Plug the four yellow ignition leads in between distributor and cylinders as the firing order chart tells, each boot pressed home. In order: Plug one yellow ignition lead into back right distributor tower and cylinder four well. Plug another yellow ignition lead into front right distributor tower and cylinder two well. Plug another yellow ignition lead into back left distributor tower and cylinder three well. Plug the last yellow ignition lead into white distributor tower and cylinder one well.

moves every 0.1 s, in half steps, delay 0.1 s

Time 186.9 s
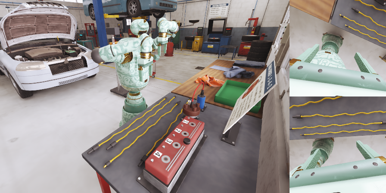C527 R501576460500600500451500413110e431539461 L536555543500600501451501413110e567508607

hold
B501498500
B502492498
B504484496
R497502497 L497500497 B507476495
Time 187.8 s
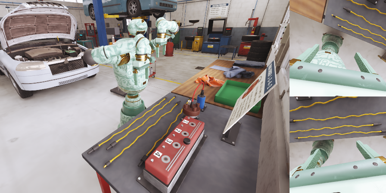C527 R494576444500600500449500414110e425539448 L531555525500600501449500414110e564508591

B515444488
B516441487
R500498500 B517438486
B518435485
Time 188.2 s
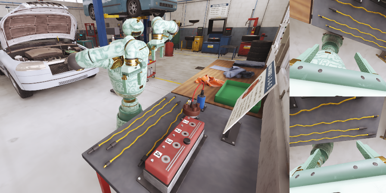C527 R482576419500600500446500416110e413539426 L522555499500600501446501416110e558508565

B517435486
B517435486
B517437486
B517440486
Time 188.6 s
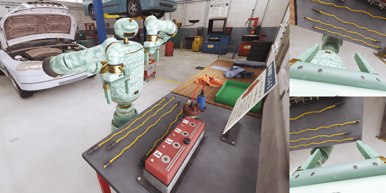C527 R467576391500600500442500419110e399539401 L510555469500600501442501418110e549508533

B516443487
B514447489
B513452490
B511459491
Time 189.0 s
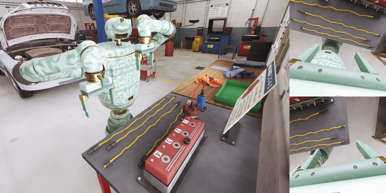C527 R454576367500600500439500421110e386539380 L500555444500600501439501420110e541508506

B509466492
B507474494
L500498504 B506481496
B503489498
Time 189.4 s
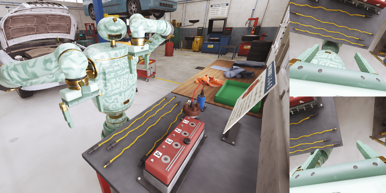C527 R446576354500600500437500422110e377539367 L493555430500600501438501422110e535508489

hold
hold
hold
hold
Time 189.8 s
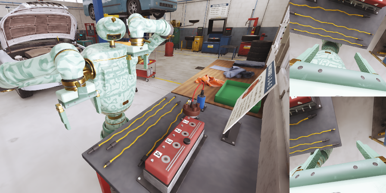C527 R445576353500600500437500422110e375539364 L492555428500600501438501422110e533508486

hold
hold
hold
R499496502 L499496502
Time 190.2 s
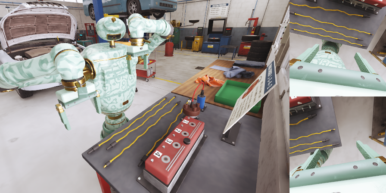C527 R445576352500600500437500422110e375539364 L492555428500600501438501422110e534508486

R497486501e500494500 L497486501e497488503
R497470501e500482500 L497470501e492470505
R497456503e499468502 L497456503e488454510
R497446503498500499500e501458503 L497448503498500499500e485446511
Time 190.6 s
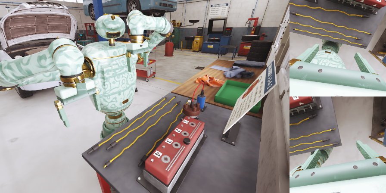C527 R445572353500600500437500422110e375537364 L492551428500600501438501422110e533505487

R499442502e501454503 L499444502e486450509
R500450500e501456503 L502450501e488454508
R500458500e501460503 L502456501e489456506
R500460500e501460503 L500460500e489456506
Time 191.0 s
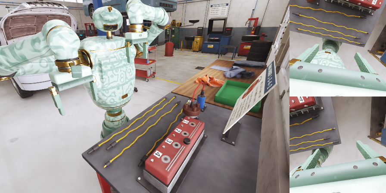C527 R444561353501600500437500422110e375528365 L492540428500600500437500422110e530494489

R500460500e501460503 L499460502e489456506
R499460502e501462503 L499460502e492460503
R500456500e501458503 L500456500e490458505
R500458500e502460501 L500460500e490458503
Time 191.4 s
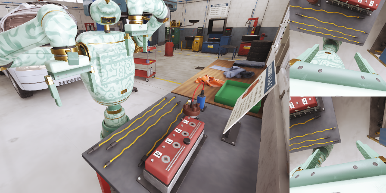C527 R444552353501600500437500422110e376520365 L492531428500600500437500422110e528485491

R500464500e502464501 L500464500e492458503
R502472501e502466501 L503472499e497464501
R502484501500500500500 L503484499502500501500
hold
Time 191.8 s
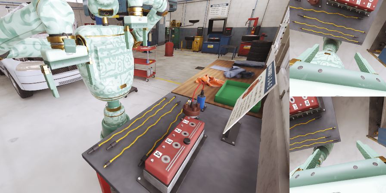C527 R445545353500600500438500422110e376512366 L492524428500600500437501422110e526477491

L500500500
R500498500
R499498502500500500500
R499498502500500500460 L499498504498500499460
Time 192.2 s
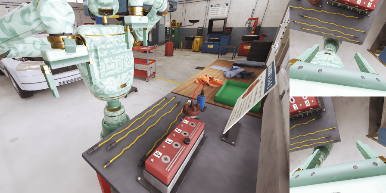C527 R445545352500600500437500422110e376511366 L492525428500600501437501422110e526476491

R503506503499494502460 L510510512500504500460
R510520508498484506460 L529526526504512501460
R517532513499476508480 L546542541508520501479
R521542517498468510500 L560554555510524502500
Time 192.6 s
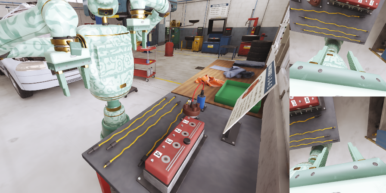C527 R446548353498600499443498418050e377511365 L496528431500600503433502426050e529478493

R523546519498464512500 L564560561512526502500
R521548519496462511500 L566562562513528501500
R521548519496464511500 L566564562513528501500
R521548517496464511500 L564564561513528501500e551562545
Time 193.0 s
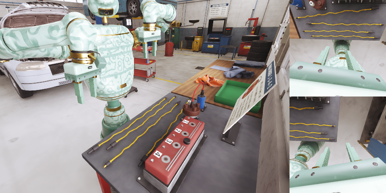C527 R451558357490599495467492406050e383513363 L509541444500599511420506441050e541487501

R523548518498464512500 L566562562511528500500
R523548518498464512500 L567562560510528502500
R523548518496464511500 L567562560513528501500
R521546517496462511500 L567562560513528501500
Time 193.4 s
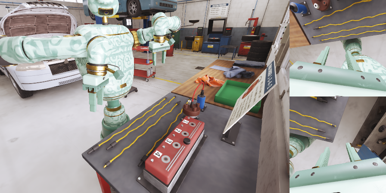C527 R456569361483598490494488401050e391515361 L523555457501598518409508459050e551500512

R521546517496464509500 L565560559513528501500
R523548518498464510500 L566562562513528501500
R524546516498464512500 L566562562511528500500e515560555
R524546516496462511500 L567562560511528500500e512564558
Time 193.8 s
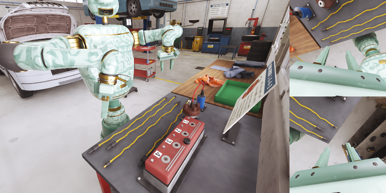C527 R460579364479596482521487403050e399519360 L537568470504596526403510479050e556511523

R524546516496464511500 L568562558511528500500
R523548518496464511500 L567562560511528500500
R523548518496464511500 L565562559511528500500
R524548516496464509500e536540505 L568562558511528500500
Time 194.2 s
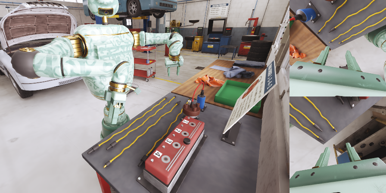C527 R465590368477594474547487413050e409525360 L551582483509594532400509500050e557524535

R524548516498464510500e536542507 L570562559511528500500
R524546516498464512500e535540509 L568560558511528500500
R526546516496462511500e536536512 L568560558511528500500
R526546516496462509500e534536513 L568562558511528500500
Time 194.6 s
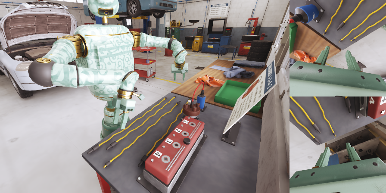C527 R471600371477591465570491429050e417533362 L565595496515592537403507522050e555534546

R526548516496464509500e531538514 L568562556511528500500
R526548516496464511500e532540517 L568562556509528499500
R524544516496466511500 L567558554509526499500
R522540515498468510500 L560554549509524499500
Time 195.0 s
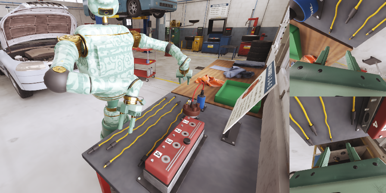C527 R476610374480588457587496450050e424541365 L579608508521589541409503541050e551543554

R517534511497472507500 L551544541506522500500
R514528509498478506500 L540534530504518500500
R508516507499488502500 L523518518501510498500
R503506503 L509508505
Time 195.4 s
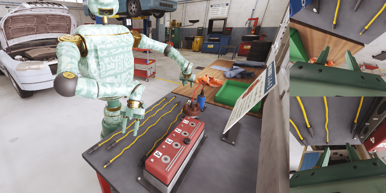C527 R480617377483586453594500467050e429547368 L588617517526587543416499553050e549547557

hold
R498498499500500500500
hold
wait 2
R498498499 L499498497
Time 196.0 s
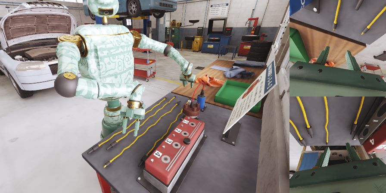C527 R480617377484587453595500467050e429548368 L589617517527587542416500554050e549548558

hold
hold
hold
R512512490500500500486 L501512496500500500492
R526528478 L505528493500502500500
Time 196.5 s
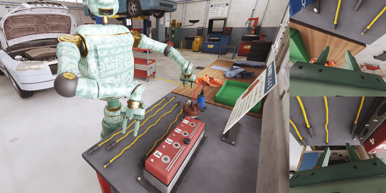C527 R480617377484587453595500467050e429548368 L589617517527587542416500554050e549548558

R538542468 L508544490
R545548462 L509552488500502500500
R546548460 L508552486501502498500
R541544465 L507546488501504498500
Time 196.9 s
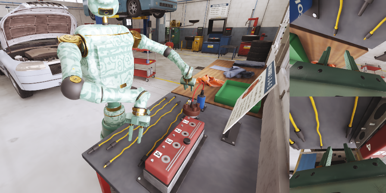C527 R487625370483587453594501467036e433553372 L590626515527587542416499555042e548552554

R535536471 L505536491
R525526480 L505526493
R513514488 L501514496
hold
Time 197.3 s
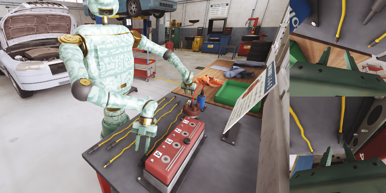C527 R495633364483587453594501467036e438557377 L592634513528586542417500556042e548556549

hold
hold
hold
hold
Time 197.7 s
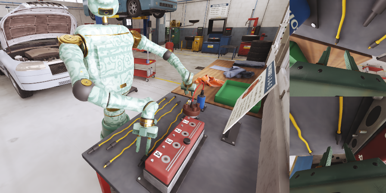C527 R495634364484587453595500467036e439557377 L592635513528586542417500556042e548557549

R503508499500496500503 L503510499500500500485
R507520498500492500500 L504520495
R509532499500488500500 L505530493
R510538497500488500500 L507536494
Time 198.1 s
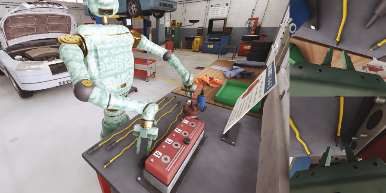C527 R496637363485587452596500471039e439558378 L592638512528586542417500556027e547558547

R504538500500490500500 L504538495498500499500
R500532500 L501534498
R500524500 L500524500
R500518500 L500516500
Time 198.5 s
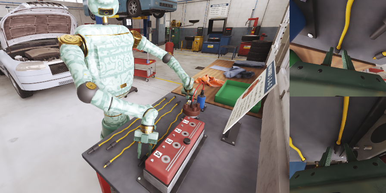C527 R497644363488587451597500476039e440562381 L593645511528587541417500556027e546562543

L500508500
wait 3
R500502500
hold
hold
R500500500
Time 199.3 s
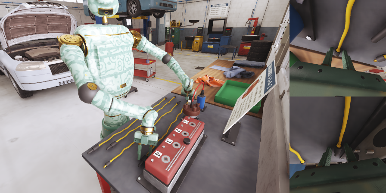C527 R497646363488587451597500476039e441563382 L593647511528587541417500556027e546563542

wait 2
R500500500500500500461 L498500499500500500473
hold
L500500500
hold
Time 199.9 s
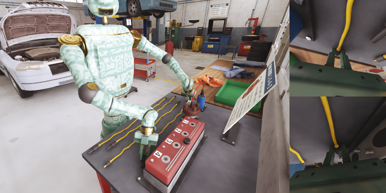C527 R497646363488587451597500476020e441563382 L593647511528586541417500556015e546563542

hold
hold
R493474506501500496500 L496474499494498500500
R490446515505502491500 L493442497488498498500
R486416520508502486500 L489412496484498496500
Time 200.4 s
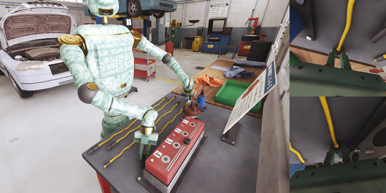C527 R497644364489587452597499476020e439562381 L593645511528587540417501556015e546562544

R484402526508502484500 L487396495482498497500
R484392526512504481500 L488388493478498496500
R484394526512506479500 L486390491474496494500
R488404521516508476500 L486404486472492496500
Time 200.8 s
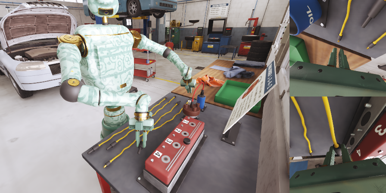C527 R494625368499590457596489475020e428554370 L591625509531591528417512554000e547552557

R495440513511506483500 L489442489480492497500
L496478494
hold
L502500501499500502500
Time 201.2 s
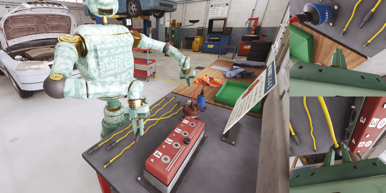C527 R492612371509593464593479470020e421548366 L589612507533593517415522548000e547545564

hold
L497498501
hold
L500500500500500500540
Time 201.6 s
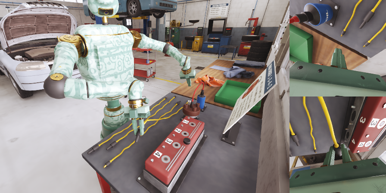C527 R493612371508593464593480470020e421548366 L589612507532593517415521548000e547545564

L500512500504502500540
L499530502510506502532
L502550501518512503500
L502566501525516503500
